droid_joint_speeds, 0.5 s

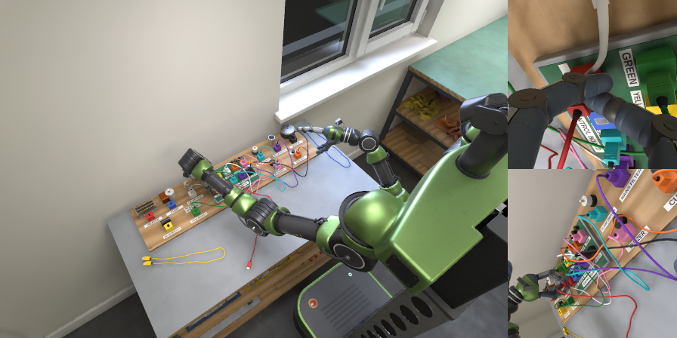R joints -7 -2 136 39 -50 144, 562 -69 1027, 69 37 -63, -45 -47 -76, 126, tips 0 -75 146, 12 74 146, -12 74 146. L joints 17 46 57 29 -87 146, 699 343 864, -25 -15 -96, 89 -43 -17, 0, tips 0 1 139, 12 6 140, -12 -21 148. Torso joints 537. Base. Camera -55 610 1995, 51 -33 -79, -56 -83 -2

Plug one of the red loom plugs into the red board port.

[0.00, 0.00, 0.00, 0.00, 0.00, 0.00, 0.00, 0.000, 0.000, 0.000, 0.000, 0.000, 0.000, 0.000, 0.000, 0.000, 0.06, 0.05, -0.13, 0.18, 0.00, -0.03, 1.00, 0.000, 0.000, 0.000, 0.000, 0.000, 0.000, 0.000, 0.000, 0.000, 0.000, 0.000, 0.000, 0.000]
